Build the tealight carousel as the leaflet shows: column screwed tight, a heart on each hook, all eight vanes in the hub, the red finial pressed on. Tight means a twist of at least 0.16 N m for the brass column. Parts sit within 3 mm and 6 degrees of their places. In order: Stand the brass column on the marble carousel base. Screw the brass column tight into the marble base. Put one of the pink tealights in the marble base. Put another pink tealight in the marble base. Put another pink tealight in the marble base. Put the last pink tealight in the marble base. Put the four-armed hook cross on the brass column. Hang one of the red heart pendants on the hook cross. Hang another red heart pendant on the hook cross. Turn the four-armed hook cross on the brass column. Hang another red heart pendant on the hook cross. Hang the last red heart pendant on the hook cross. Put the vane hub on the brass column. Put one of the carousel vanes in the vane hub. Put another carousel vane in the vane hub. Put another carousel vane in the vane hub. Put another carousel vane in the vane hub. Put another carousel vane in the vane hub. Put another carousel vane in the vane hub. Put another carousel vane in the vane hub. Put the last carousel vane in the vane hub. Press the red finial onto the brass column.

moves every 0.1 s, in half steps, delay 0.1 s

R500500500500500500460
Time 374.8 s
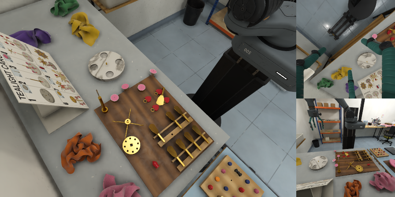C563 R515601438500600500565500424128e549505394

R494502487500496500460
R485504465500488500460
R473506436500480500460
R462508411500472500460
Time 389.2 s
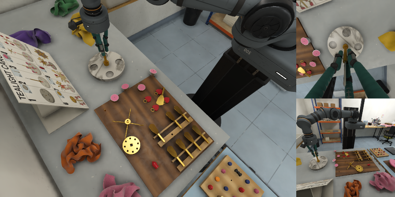C563 R458644385501600500405501530019e513557366

R500498500498394501500
R500500500498392501500
R501500502500392500500
R500500500500392500500
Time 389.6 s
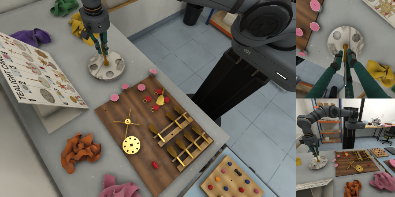C563 R458644385500600500413500450019e512553367

R498500501500394500500
R500500500500392500500
R502500499500394500500e497490503
R500498500498394501500
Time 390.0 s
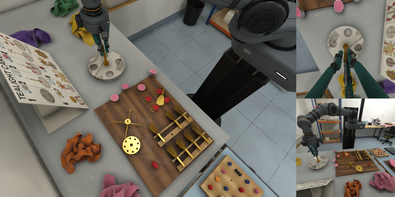C563 R458644385500600500478500402019e511549368

R502500499500392500500
R500500500500392500500
R498500501500392500500
R501500502500392500500
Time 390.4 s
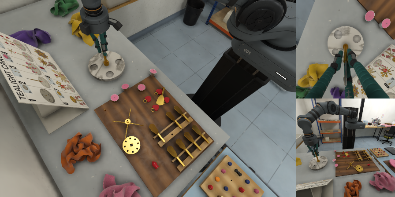C563 R458644385500600500557500418019e511546370

R500500500500392500500
R500500500500394500500
R500500500500394500500
R502500499499396498500
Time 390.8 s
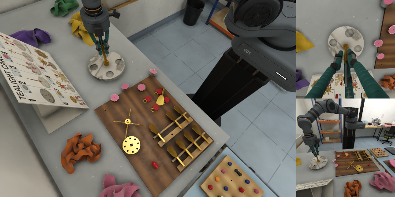C563 R458644385500600500599500486019e510544372

R500498500500412500500
R500500500500440500481
R500500500500490500500
R500500500500538500500
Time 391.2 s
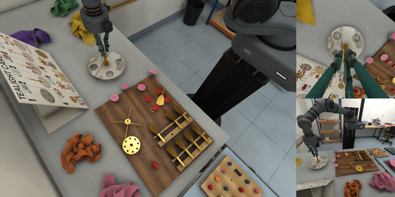C563 R458644385500600500592500540017e509542373

R500500500500576500500
R500500500500596500500
R500500500500606500500e502514487
R500500500500606500500
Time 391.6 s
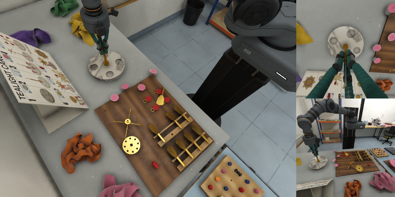C563 R458644385500600500598500482011e510543372

R500500500500606500500
R500500500500604500500
R500500500500606500500
R500500500500604500500
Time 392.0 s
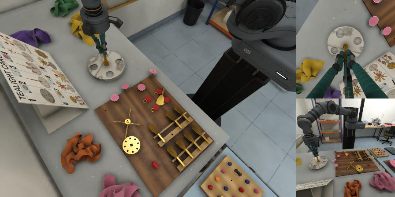C563 R458644385500600500554500416011e510546370

R500498500500604500500
R501498502500604500500
R500498500500604500500e503520492
R500498500500606500500
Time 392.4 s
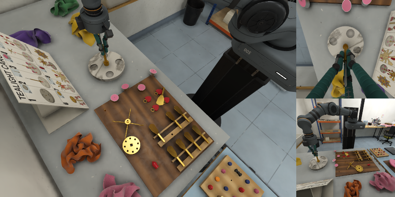C563 R458645385500600500477500403011e511548369

R500498500500606500500
R500498500500604500500
R500498500500604500500
R500498500500604500500
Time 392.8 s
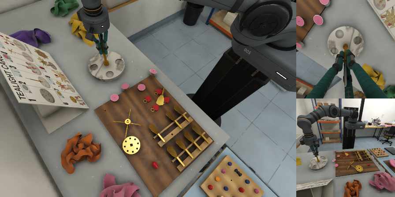C563 R458645385500600500414500450011e512552367

R500498500500606500500
R500498500500606500500e502522496
R500498500500604500500
R500498500500604500500
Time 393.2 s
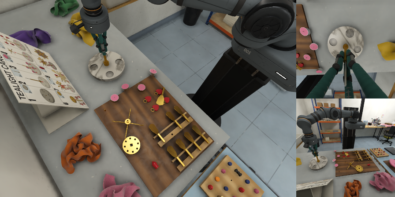C563 R458645385500600500404500528011e513556366

R498498501500604500500
R498498501500606500500
R498498501500604500500
R498498501500604500500e503522500
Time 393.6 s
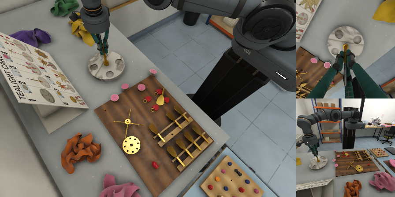C563 R458645385500600500454500589011e513560366

R498498501500606500500
R498498501500602500500
R498498501500586500500
R498498501500562500500
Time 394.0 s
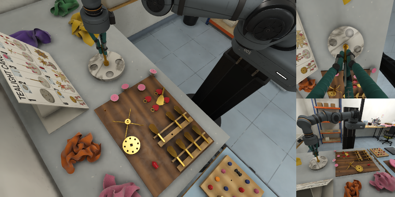C563 R458645385500600500529500596011e514564365

R498498501500534500500
hold
R498498501500502500500
hold
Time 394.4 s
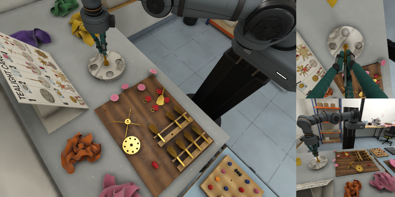C563 R459645385500600500550500587011e514566365

hold
R498498501500474500510
R498498501500446500508
R498498501500420500500e498490501
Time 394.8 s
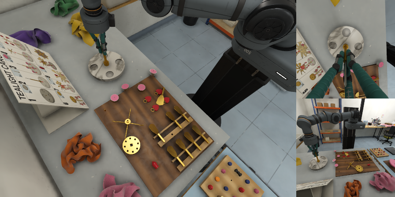C563 R458645385500600500538500592013e514565365

R502500499500402500500
R502500499500396500500
R502500499500396500500
R500500500500394500500
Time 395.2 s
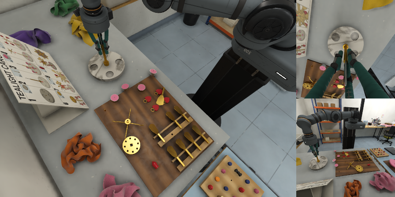C563 R458644385500600500467500594019e513562366

R498500501498394501500
R500500500498396501500e498488504
R500500500500396500500
R500500500500394500500
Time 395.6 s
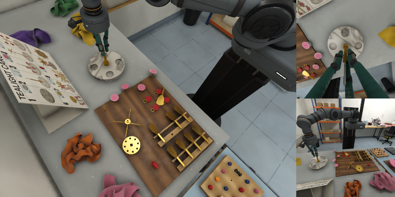C563 R458644385500600500405500531019e513557366

R500500500500396500500
R500500500500396500500
R501500502498396501500
R500498500498394501500
